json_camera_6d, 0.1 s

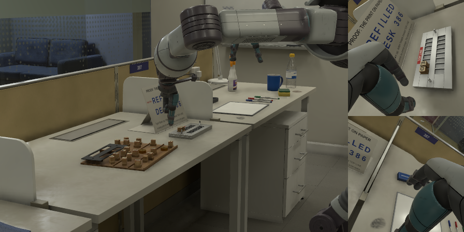R 333 -265 2579, 0 98 20, -81 -12 58, 119, tips 21 -14 152, 30 130 154, 6 130 155. L -15 14 2251, -1 98 21, 11 20 -97, 14, tips 21 -34 153, 23 -82 155, 8 -54 93. Base. Camera 555, 0 -98 -20
{"right": {"position": [0.333, -0.265, 2.579], "rotation": [-0.589, 0.167, -0.791, -0.808, -0.116, 0.577], "gripper": 0.119, "thumb": [0.021, -0.014, 0.152], "index": [0.030, 0.130, 0.154], "middle": [0.006, 0.130, 0.155]}, "left": {"position": [-0.015, 0.014, 2.251], "rotation": [0.993, -0.015, 0.114, 0.115, 0.205, -0.972], "gripper": 0.014, "thumb": [0.021, -0.034, 0.153], "index": [0.023, -0.082, 0.155], "middle": [0.008, -0.054, 0.093]}, "base": [0.000, 0.000, 0.000]}

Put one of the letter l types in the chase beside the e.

{"right": {"position": [0.333, -0.266, 2.579], "rotation": [-0.589, 0.167, -0.790, -0.808, -0.116, 0.578], "gripper": 0.119, "thumb": [0.021, -0.014, 0.152], "index": [0.030, 0.130, 0.154], "middle": [0.006, 0.130, 0.155]}, "left": {"position": [-0.024, 0.017, 2.237], "rotation": [0.996, 0.017, -0.084, -0.085, 0.206, -0.975], "gripper": 0.014, "thumb": [0.021, -0.033, 0.153], "index": [0.023, -0.082, 0.155], "middle": [0.008, -0.054, 0.092]}, "base": [0.000, 0.000, 0.000]}
